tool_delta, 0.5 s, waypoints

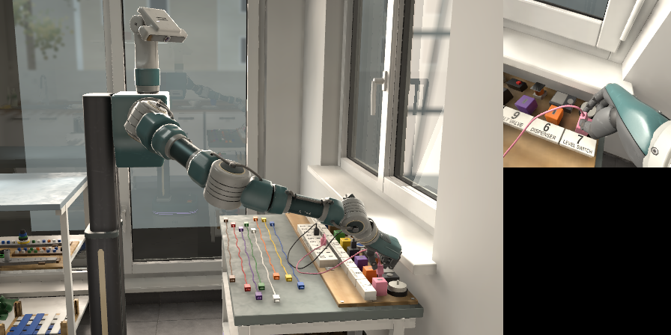R 353 541 1328, 0 91 42, 100 -3 8, 5, tips 14 33 124, 16 60 125, 7 45 63, -10 43 55, -22 42 51. Base. Camera 1434, 0 20 98, 100 -1 0

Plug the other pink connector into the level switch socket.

R499500501500505501495t501510497i501492497m500500500r500500500l501500500 B500500500
